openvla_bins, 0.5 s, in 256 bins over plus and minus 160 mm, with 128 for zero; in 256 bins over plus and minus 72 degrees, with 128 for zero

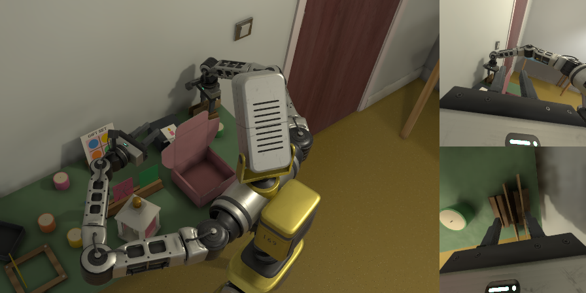R -52 -171 2156, -7 64 76, -56 -66 50, 50. L -212 -51 1595, 61 -58 54, 79 50 -35, 30. Base. Camera 1592, 7 -64 -76

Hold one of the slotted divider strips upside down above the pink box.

127 129 130 128 128 128 88 128 128 128 128 128 128 70 128 128 128
